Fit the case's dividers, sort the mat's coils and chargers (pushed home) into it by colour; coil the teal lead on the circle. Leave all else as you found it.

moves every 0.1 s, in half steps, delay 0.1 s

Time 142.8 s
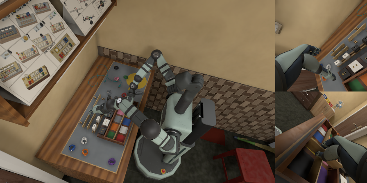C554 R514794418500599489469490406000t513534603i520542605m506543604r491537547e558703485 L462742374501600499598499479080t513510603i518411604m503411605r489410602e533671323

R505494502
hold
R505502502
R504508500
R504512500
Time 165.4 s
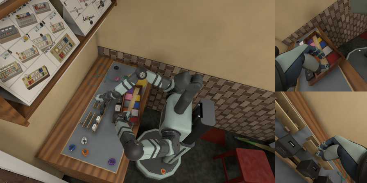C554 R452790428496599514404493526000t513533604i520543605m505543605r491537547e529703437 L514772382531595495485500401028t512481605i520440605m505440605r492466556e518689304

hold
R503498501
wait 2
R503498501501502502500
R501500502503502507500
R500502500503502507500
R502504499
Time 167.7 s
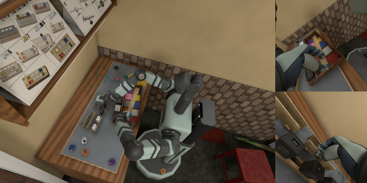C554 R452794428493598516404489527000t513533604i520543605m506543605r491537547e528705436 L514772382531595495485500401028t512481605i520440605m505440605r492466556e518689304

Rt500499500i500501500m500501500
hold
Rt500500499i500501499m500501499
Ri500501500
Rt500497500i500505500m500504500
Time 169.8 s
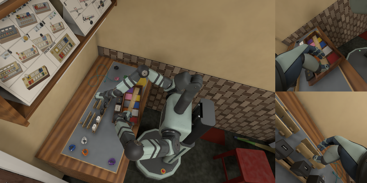C554 R453780428493599515404489526025t513520604i520558605m505558605r491534555e531697437 L514772382531595495485500401028t512481605i520440605m505440605r492466556e518689304

R555452543502462495500
R575478563502446493500
R581492568501438491500
R579498567500436489500e578500616
R575498564501436491500e576512604
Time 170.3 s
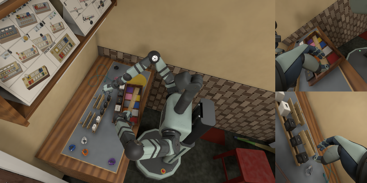C554 R469772441492599513402495482025t513520604i520558605m505558605r491534555e548685459 L514772382531595495485500401028t512481605i520440605m505440605r492466556e518689304

R574500560501436491500e573516586
R576500559503436490500e565518565
R576500561503436490500
R575498562503436490500
R575500562502436489500 L493504498502498506500
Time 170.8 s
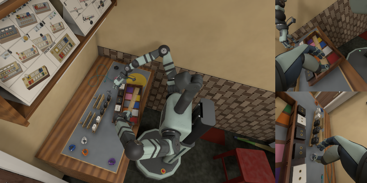C554 R490772457493599509430502429025t513520604i520558605m505558605r491534555e568688481 L514772382531595495485500401028t512481605i520440605m505440605r492466556e518689304

R577500563502436489500 L478514500507496519500
R577502563503438490500 L467526502511494530500
R575506564505440490500 L460532502512494536500
R563516553503452490500 L464534501510494533500
R536532533502472493500 L477534500508496521500
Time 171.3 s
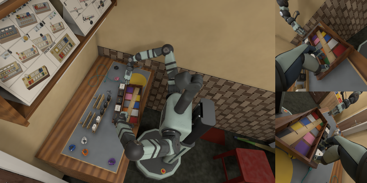C554 R510773474496600507481506402025t513520604i520558605m505558605r491534555e575688484 L506778383508600503489504401028t512481605i520440605m505440605r492466556e517690304

R515540516503488497500 L489530500504498511500
R505534507 L497524499
R503522501 L502514499
R502512499 L502506499
L502504499
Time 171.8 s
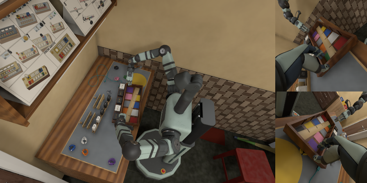C554 R513782478498600508490507401025t513520604i520558605m505558605r491534555e571690484 L503785384501600506490506401028t512481605i520440605m505440605r492466556e515693305

R499500498
hold
hold
hold
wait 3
R502498495
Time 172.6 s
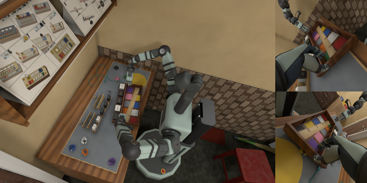C554 R513782478498600508490507401025t513520604i520558605m505558605r491534555e570691484 L503786384501600506490506401028t512481605i520440605m505440605r492466556e514694305

hold
hold
hold
R504512499496500495500 L503512501502500499500
R504526499495500491500 L501526504
R503530501 L500532504
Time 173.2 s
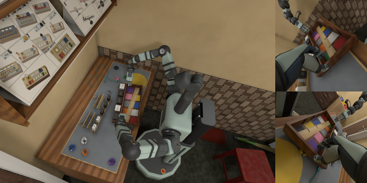C554 R513783477499600507490506401025t513520604i520558605m505558605r491534555e570691484 L503787384501600506490506401028t512481605i520440605m505440605r492466556e514694305

R503526501499500498500 L501530502
R504516499 L504528500
L504524499
L501514497
hold
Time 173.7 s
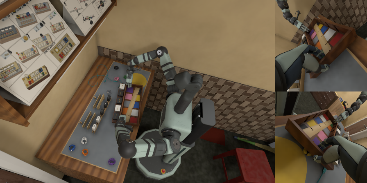C554 R514789478502600505490505401025t513520604i520558605m505558605r491534555e567695485 L503795385501600506490507401028t512481605i520440605m505440605r492466556e510699308

L502500499
hold
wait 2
Rt500503500i500497500m500498500 Lt500495500i500503500m500504500
Rt500505500i500495500m500496500 Lt500494500i500504500m500506500
Lt500494500i500504500
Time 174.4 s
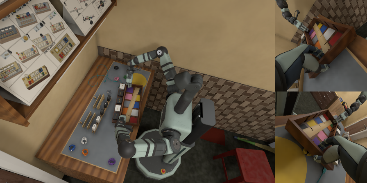C554 R514789478502600505490505401023t513521604i520557605m505557605r491534555e567695485 L503796385501600506490507401025t512479605i520442605m505442606r492466556e510700308

Rt500504500i500495500m500496500 Lt500495500i500504500m500506500
Rt500503500i500495500m500496500 Lt500495500i500504500m500506500
Rt500503500i500495500m500496500 Lt500495500i500504500m500506500
Rt500503500i500495500m500496500 Lt500495500i500504501m500506500
Rt499503500i500495500m500496500 Lt500495500i500504501m500506500
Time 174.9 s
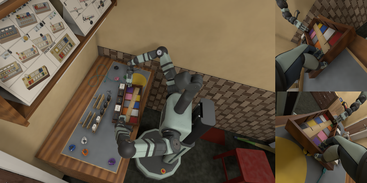C554 R514789478502600505490505401010t513527604i520549605m505551605r491534555e567695485 L503795385501600506490507401009t512471605i520448605m505451606r492466556e510700308

Rt499504500i500495500m500496500 Lt500495500i500505500m500501499
Ri500499499m500496500 Lt500500499i500507500
Rt500499500i499500499m500496500 Lt500500499i500507499
Rm500498500 Lt501491497i499504498m500506498
Rt501513496i498492498m499496498r500500499 Lt502478492i497509495m499511495r500500498
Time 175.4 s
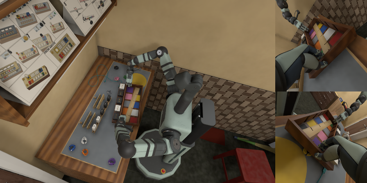C554 R514789478502600505490505401006t513528605i520547605m506547605r491534555e567695485 L503795385501600507490507401006t512471605i521453607m505452605r492466556e510700308

Rt503525490i497486495m499490494r500500497 Lt504467484i496514492m499515492
Rt504533483i496482492m499486491 Lt505466482i496517492m498517491r500500497
hold
Ri496482492m499486492r500500498 Lr500500498
Rr500500498 Lr500500498
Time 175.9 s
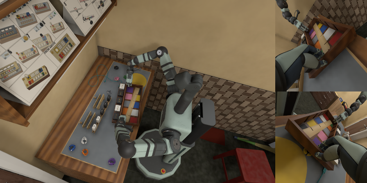C554 R514789478502600505490505401002t512531604i521545605m503546604r491534552e567695485 L503796385501600506490507401002t513468605i522453605m506453606r492466552e510700308

Rr500500498 Lr500500498
hold
Ri496482491r500501498 Lr500500498
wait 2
Ri497482491m498487493r500501498 Lr500499498
R501496497 L503494497
R502494499496500501500 L504484499497500499500
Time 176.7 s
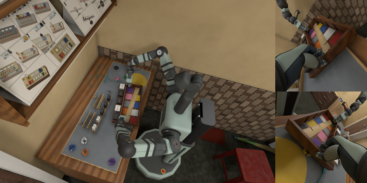C554 R514789478502600505490505401002t513531604i519545606m506546605r491536548e567695485 L503795385501600506490507401002t513468605i522453605m507453606r492466548e510700308

R503492501494500502500 L502474499496500500500
R503490501494500502500 L503470501494500502500r500499499
R504488500496500501500 L503470501494500502500
R504488500496500501500 L502470499494502502500
R502490499496500501500 L502476499
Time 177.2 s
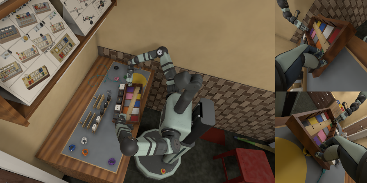C554 R514788478501600500490500401002t512531604i519545606m506546605r491536547e568696487 L503790386501600502490502401002t513468605i522453606m507453606r492464547e512695309

L501484497
hold
hold
hold
hold
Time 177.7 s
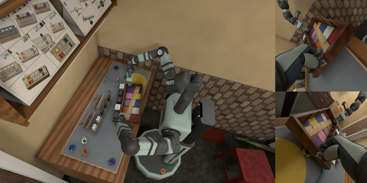C554 R514787478501600498490499401002t512531604i519545606m506546605r491536547e569697487 L503788386501600501490501401002t513468605i522453606m507453606r492464547e514693310

R501484485501500504500 L499486485500500504500
R497476469501500508500 L493478471500500506500
R495478457501502508500 L484480459500504506500
R492488450501506504500 L473488452501506504500e507508463
R488490445501508502500e497500499 L463494448501508502500i494517491
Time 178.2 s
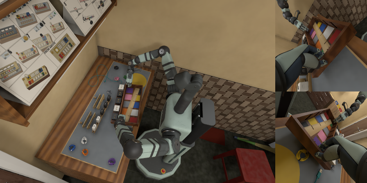C554 R512785472497600499488498401002t512531604i519545606m506545605r491536547e571694487 L500785379497600501488500401002t513468605i522453606m507453606r492464547e516691305

R486494439501508502500e496502500 L458498445501510502500
R487496438501508502500 L460498445499510503500
R489496438501508502500 L460496445499508503500
R491494437501510502500 L460496445501508502500
R489494438499510503500 L461496446501510502500
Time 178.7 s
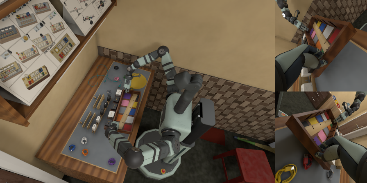C554 R508785456497600500480499402002t512531604i519545606m506545605r491536547e569694486 L489785364496600501480500402002t513468605i521454605m507453606r492464547e518693296

R489496442499508503500 L464496450501510502500
R492496450501506502500 L469496456498508501500
R494496462501504502500 L477496468498504501500
R496496474501504502500 L485496478501502502500
R501494485 L493496488501502502500
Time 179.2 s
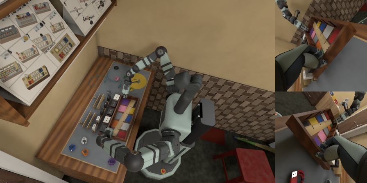C554 R505785443496600500474499404002t512531604i519545606m506545605r491536547e565693483 L479785353496600502473500404002t513468605i521454605m507453606r492464547e518695293

R503494490 L498494494
hold
hold
R502496499
hold
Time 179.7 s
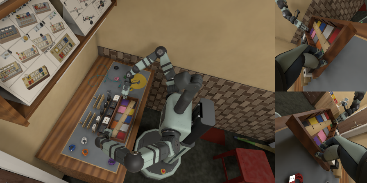C554 R505785441496600500473499404002t512530604i519545606m506545605r491536547e564693482 L478785351496600502473500404002t513468605i521454605m507453606r492464547e518696293

hold
R504504499502500506500 L502504499501502504500
R503516497502500510500 L502514499503502507500t505467481i495516492m497517489
R503520497502500510500 L502520499502500510500
R501518497504500509500 L501520497502500510500
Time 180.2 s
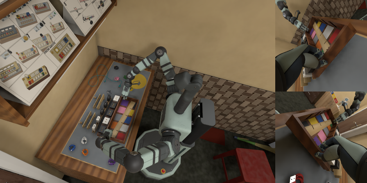C554 R505788441491600501473499404002t512530604i519545606m506545605r491536547e564694483 L478788351492600503472500404002t514468605i522454605m506454606r492464547e518696293

R502516499504500509500 L502518499504500509500
R504516499503500507500 L502514499503500507500
R504510499 L502510499502500506500
R502506499501500504500 L502506499
R502506499i496482490m499488493 L504506499
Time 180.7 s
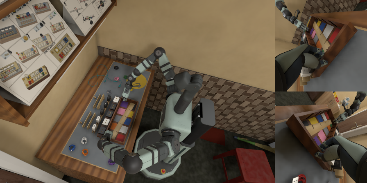C554 R504793441486599503473499404002t512530604i519545606m506545605r491536547e563696484 L478793351486599505472501404002t514468605i524454605m506454606r492464547e517699292

R504506499 L504504499
R504504499 L502504499501502502500
R504504500m503490494 L502504499
R503502501
Lt504466481i492517492m498516491
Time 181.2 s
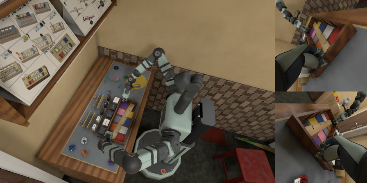C554 R505795440485599503473499404002t512530604i520544605m501545604r491536547e562697484 L478795351485599505472501404001t514468605i524454605m506454605r492464547e516700292

hold
hold
L502496499
hold
hold
hold
Rt503531483i495481490m502489494
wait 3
L502498499t503475488i495513494m498512493
Lt501492498i498504499m499504499
Lt500501500i501500500m501500500
Li501499500m502499500
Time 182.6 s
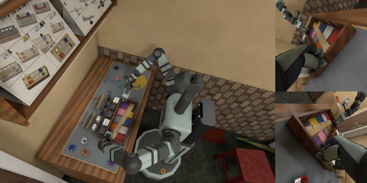C554 R505795441485599503473499404002t512530604i519545605m501545604r491536547e561697484 L478795351485599505471501404003t513469605i521453606m503453606r492464547e516700292

Lt500500499m501499499
Lt500500499i500499499
Rt503531483i496480489m503488493 Lt500503499i500497499m500497499
Lt500506499i500493499m500493499r500501503
Rm502489494 Lt499509500i499491500m500491499r500501504
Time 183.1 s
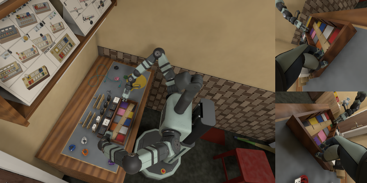C554 R505795441485599503473499404002t512530604i519545605m503545604r491536547e561697484 L478795351485599505472501404008t514471604i522451605m506451606r492464547e516700292

Rt502531484m498493497 Li499492500m500492500r500500505
Li498496500r500501505
Lr500501504
Rm498491496 Lr500501503
R502500499
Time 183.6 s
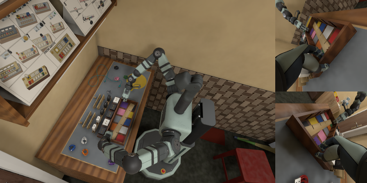C554 R505795441485599503472499404002t512531604i520545605m506546605r491536547e561697484 L478795351485599505472501404026t513480604i521442605m506441605r492466553e516700292

Lr500500501
Rm500490495
L503494501m500501500
L503476501
L503452503500498500500
L507434508500490500500
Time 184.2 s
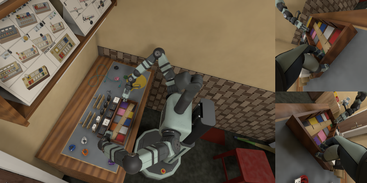C554 R505795441485599503472499404002t511530604i520545605m505545605r491536547e561697484 L478793351485599505472501404026t513480604i520442605m506441605r492466555e517699292

L516432520499480498500
L527454539502464495500
L536480555504448494500
L536494561504440494500
L538498561502440493500
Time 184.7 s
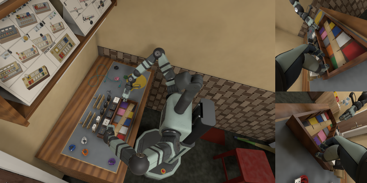C554 R505795440485599503472499404002t511530604i519544605m505545605r491536547e561697484 L483780360487599502499502400026t513480604i520442605m506442605r492466555e523691290

Rt504531484i495479489m499491496 L538498561503442492500
L538496561504440494500
L537498559504440494500e492468586
L538498561503440492500
L538498561503440492500
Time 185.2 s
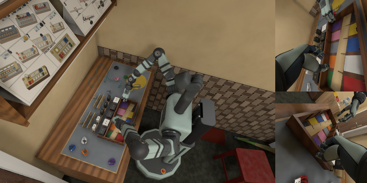C554 R505795440485599503473499404002t512530604i520544605m505545605r491536547e561697484 L492780376493600499553503415026t513480604i520442605m506442605r492466555e522683306

L538498561503442492500
L535498553504448494500
L528498541505458496500
L517500521503476497500
hold
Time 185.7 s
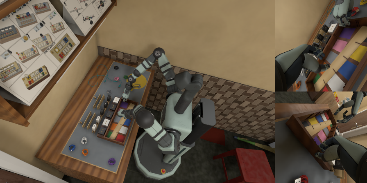C554 R505795441485599503473499404002t512530604i520545606m505545605r491536547e561697484 L501780391499600499587500451026t513480604i520442605m506442605r492466555e530675339

hold
hold
L502498499i500499501
Lt500504501i499494502m499504498
Lt499513501i497484502m498514487
Lt500523500i496478500m499521471
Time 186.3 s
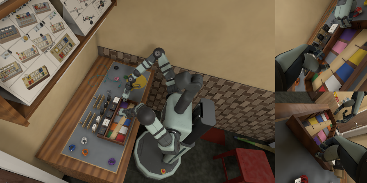C554 R505795441485599503473499404002t512530604i520544606m505545605r491536547e561697484 L502780392500600500589500454027t513481605i520440606m506443605r492466555e530675341

Lt500525498i496477497m500515467
Lt501519498i495484497m501507472
Lm501501487
Ri495478487m500491495 Lm501502494
Lm500500497
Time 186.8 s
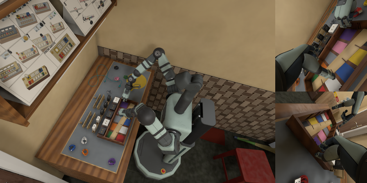C554 R505795441485599503473499404002t512530604i520544606m505545605r491536547e561697484 L502780392500600500589500454059t513510604i514411604m505463565r492466555e530675341

Lt500497501i500502501
Lt500493501i500509500
Rt504531483m499492496 Lt500490498i500512496
Lt500488492i500513491
Lt500489488i500506493
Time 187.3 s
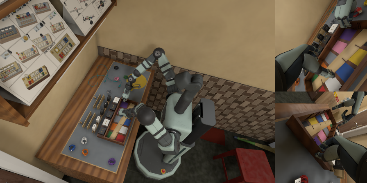C554 R505795441485599503473499404002t512530604i519544605m506545605r491536547e561697484 L502780392500600500589500454049t513503604i513420604m505463562r492466555e530675341

Lt500495493i500503494
Lt500498495i500503495
Lt500497499i500503499
Lt500490498i501509499m500500498r500500498
Lt500499500i500501499m500501500r500500501
